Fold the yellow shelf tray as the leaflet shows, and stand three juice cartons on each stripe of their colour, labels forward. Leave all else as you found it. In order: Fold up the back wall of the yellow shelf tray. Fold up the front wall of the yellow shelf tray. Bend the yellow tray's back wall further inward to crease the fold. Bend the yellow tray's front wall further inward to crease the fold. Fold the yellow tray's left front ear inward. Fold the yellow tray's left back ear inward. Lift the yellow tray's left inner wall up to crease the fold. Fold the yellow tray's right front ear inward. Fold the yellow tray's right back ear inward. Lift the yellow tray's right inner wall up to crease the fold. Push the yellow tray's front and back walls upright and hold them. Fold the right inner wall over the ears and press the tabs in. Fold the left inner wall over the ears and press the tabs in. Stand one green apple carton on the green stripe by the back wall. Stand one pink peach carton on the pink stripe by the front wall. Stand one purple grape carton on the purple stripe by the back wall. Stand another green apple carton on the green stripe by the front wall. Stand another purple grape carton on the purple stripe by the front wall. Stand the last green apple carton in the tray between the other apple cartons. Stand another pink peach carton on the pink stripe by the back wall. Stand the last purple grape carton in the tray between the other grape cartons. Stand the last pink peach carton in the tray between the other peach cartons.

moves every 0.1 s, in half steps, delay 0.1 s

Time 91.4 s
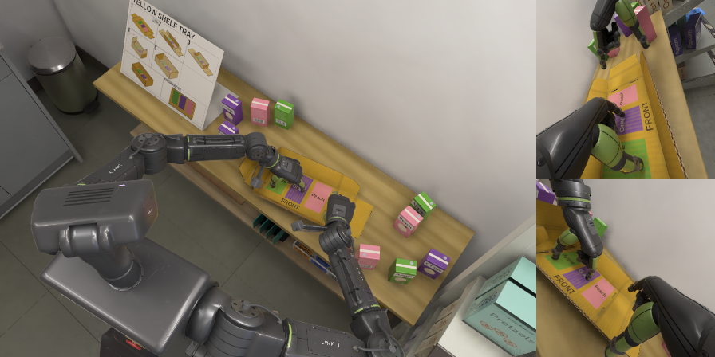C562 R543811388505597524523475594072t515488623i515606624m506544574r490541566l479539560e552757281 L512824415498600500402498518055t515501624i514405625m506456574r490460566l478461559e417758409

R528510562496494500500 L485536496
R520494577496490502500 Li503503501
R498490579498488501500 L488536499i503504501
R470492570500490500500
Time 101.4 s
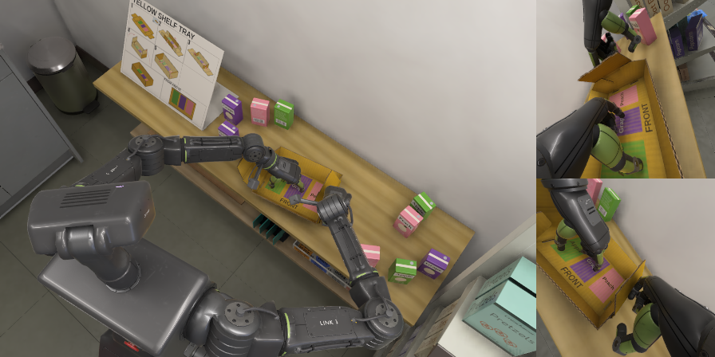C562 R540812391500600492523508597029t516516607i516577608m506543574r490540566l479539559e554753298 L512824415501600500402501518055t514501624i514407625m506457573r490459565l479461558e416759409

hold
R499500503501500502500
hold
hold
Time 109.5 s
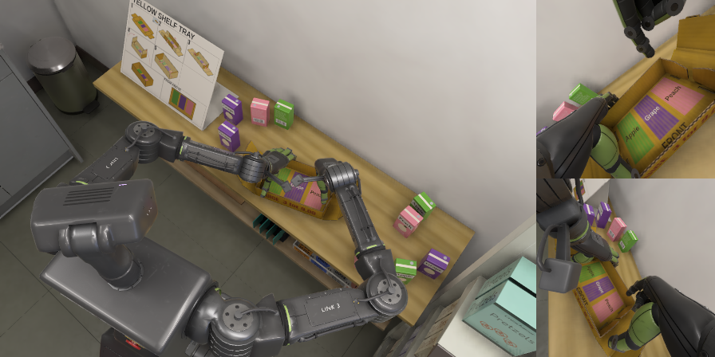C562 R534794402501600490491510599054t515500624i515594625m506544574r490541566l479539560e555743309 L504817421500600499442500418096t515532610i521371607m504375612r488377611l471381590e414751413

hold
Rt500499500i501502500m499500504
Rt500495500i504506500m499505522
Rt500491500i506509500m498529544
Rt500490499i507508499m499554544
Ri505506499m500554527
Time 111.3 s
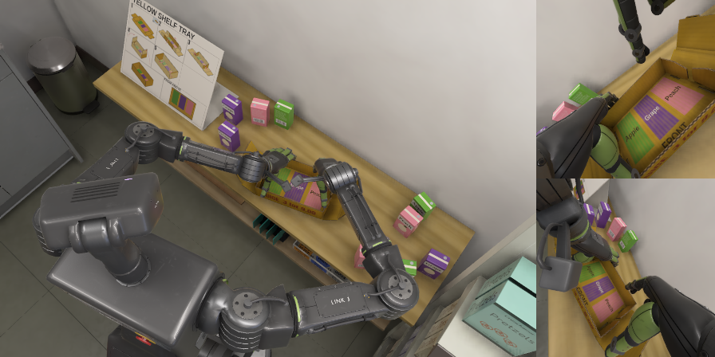C562 R534794402500600490491510599096t515488623i523606624m506606625r490541566l479539560e561742311 L504817421500600499442499418096t515532610i520371607m504375612r488377611l471381590e414751412

R504496476 L505504482503504501500t500497501 B504497513
R500498487499502498500 L502504490 B502498508
L497504495502502499500
R496498497
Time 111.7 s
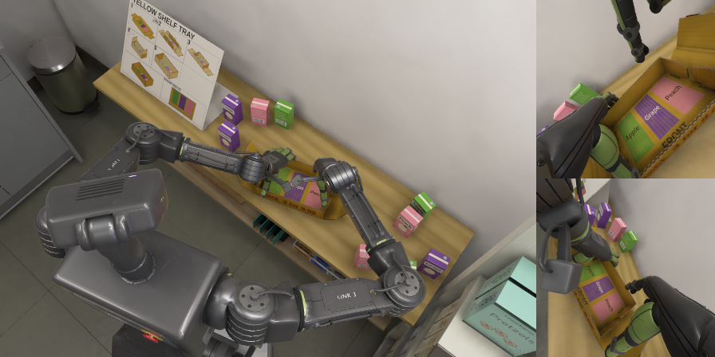C562 R534794402501600490491510599096t515488623i523606624m506606625r490541566l479539560e564741312 L504817421500600500443500418096t515533609i520371607m504375612r488377611l471381590e414751412

hold
L496504502
L496504502
Lt500496503
Li501500500
hold
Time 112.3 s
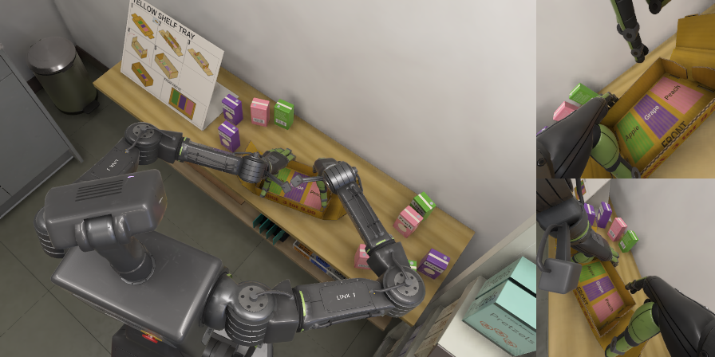C562 R534794402501600490491510599096t515488623i523606624m506606625r490541566l479539560e564741312 L504817420500600500442500418096t515532610i521370607m504375612r488377611l471381590e414751412

hold
R501498497t500511501i500488501m500488500 L497498499500500500500
R505498496500502500500
R511498495502504499500t500514501i500487500m500488500 Li500502501m500503501r500501501l500501501
R516498492502504499500t500512500i500489500m500488500 Lm500503502
R522498487503506501500t500512500i500487500m500488500
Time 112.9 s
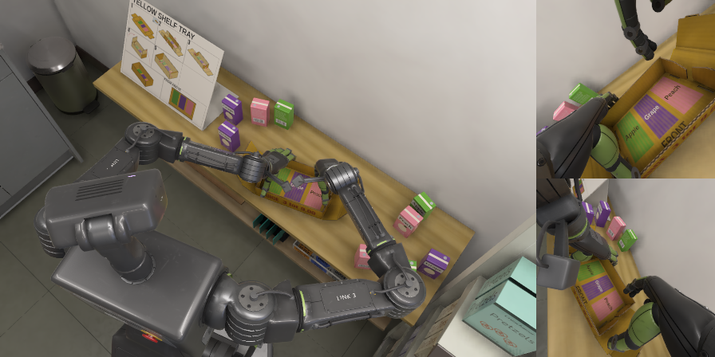C562 R536794401501600491492509599079t515500624i523593625m506595625r490541566l479539560e564741311 L504817420499600499442499418096t515531611i521370607m504375612r488377612l471381591e414751412

R528498484504508500500t500512500i500487500m500488500
R532498484504508498500t500511500i500488500m500488500
R537498484504510498500t500510500i500495500m500489500
R540498481504510500500t500503500i500495500m500495500
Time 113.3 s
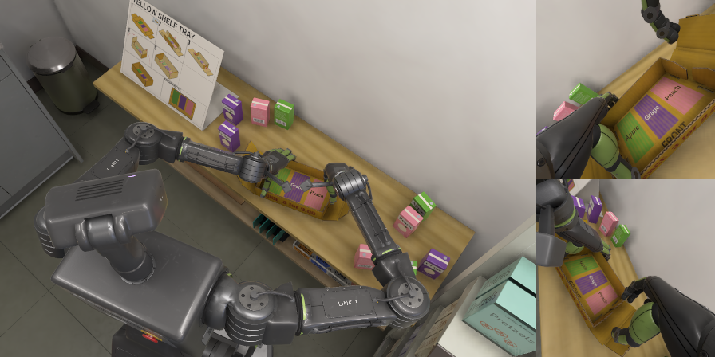C562 R542794399501600493497507600049t515514625i523577625m506580625r490541566l479539560e565740305 L504817420499600499442499418096t515531611i521371607m504375613r488378612l471382591e414751412

R540500481504510500500t500502500m500497500
R540500481504510500500t500501500i500498500m500498500
R540498481504510500500t501513498i500494499m500493498r500500498l500501498 Lt500497502i500501501r500501500
R540500481504512500500t501505499i500498499m500498499r500499500l500500499
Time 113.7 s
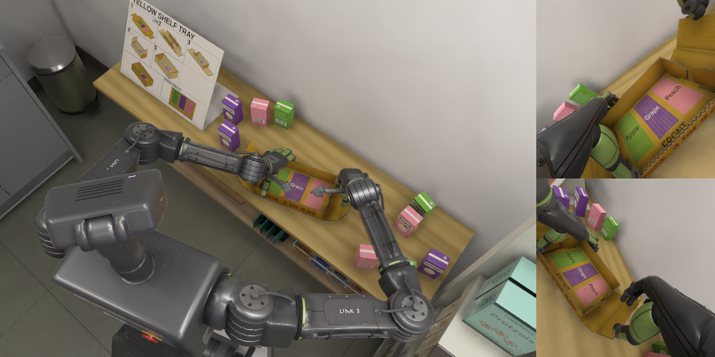C562 R551795395500600496505504600039t515519625i523573625m506573625r490541566l479539560e566739298 L504817420500600499442499418096t515531611i521371607m504375613r488378612l471382591e414751412

R540502482504510498500t500499500i500501500m500501500l500500501
R539506483502508499500t500495501i500503501r500500501l500500501 Lr500501501
R534514483503508501500
R528524484t500499500 Lr500502501
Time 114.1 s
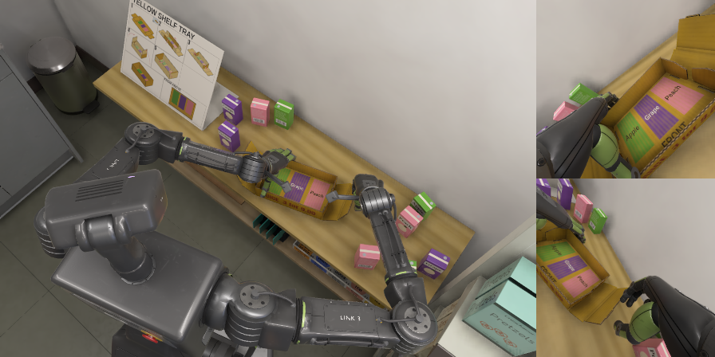C562 R561796391500600499512501599035t515522624i523572625m506571625r490540566l479539560e566737293 L504817420500600499442499418096t515531611i521371608m504375613r488378612l471382591e414751412

R519536489
R505556496
R488566503499494498500
R469538513500478500500e499514525
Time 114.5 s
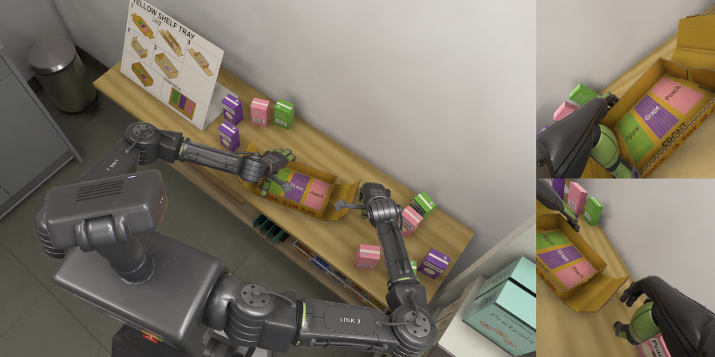C562 R565805389500600500515500599036t515521624i523573626m506572625r490540566l479539560e565739291 L504817420500600499442499418096t515531611i521371608m504376614r488379613l471382591e414751412

R455500522502460499500e501502524
R451476526504446500500 Li499501501
R451472524505440502500 Ll500501501
R457476526511436504500
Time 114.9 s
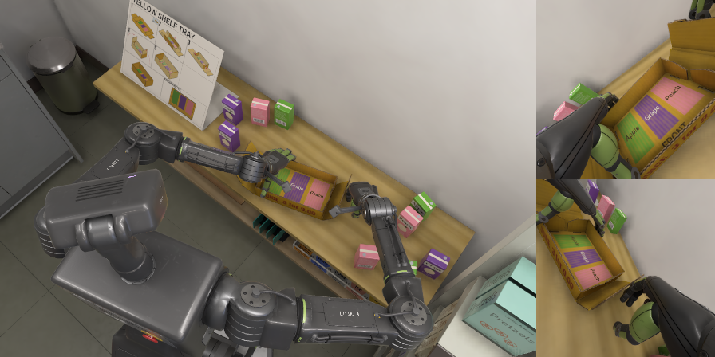C562 R557808393500600501487499599036t515521624i523572626m506572625r490540566l479539560e565741296 L504817420500600499442499418096t515531611i521372608m504376614r488379613l471382591e414751412

R463488525517436507500 Li500501501
R466506521523438515500 Lt500497502m500502501
R468518520528444520500i501500499
R468524520528450520500 Lr500502501
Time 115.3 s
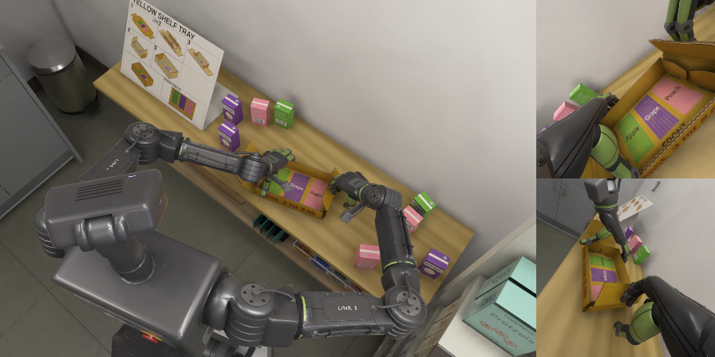C562 R549806399491599511444486582036t515521624i523572626m506572625r490540566l479539560e564746303 L504817420500600499442499418096t515531611i520372608m504376614r488379613l471383592e414751412

R467526523521452516500i501501500 Lm500502501
R463524525505452502500i501504501 Lt502497502i500501501
R463520525489456483500i501507502 Lm501502501
R473516518477464462500
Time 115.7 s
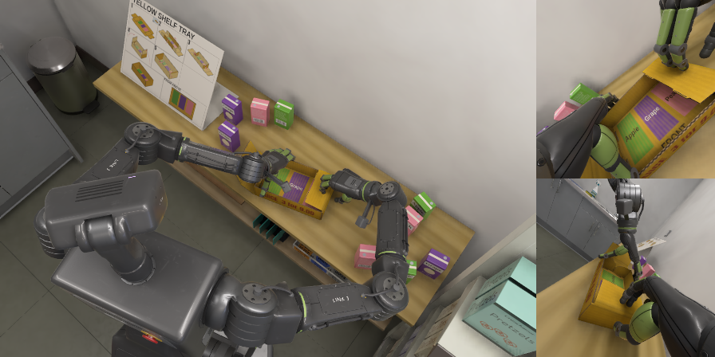C562 R542811404475595518421469554034t515521624i524570624m506571624r490540566l479539560e558756316 L504817420500600500442499418096t513530611i520372609m504376614r487380613l471383592e414751412

R483514511473472449500t500504500i500497500m501498501e490462565
R491512504476484447500e494462552 Lr500502501
R498514501481494452500t499500500i499495500m500497501e493470541
R497514499484498459500t500507499i499498500m500498500r500500499l500500499 Li501502501m500502501l500501501
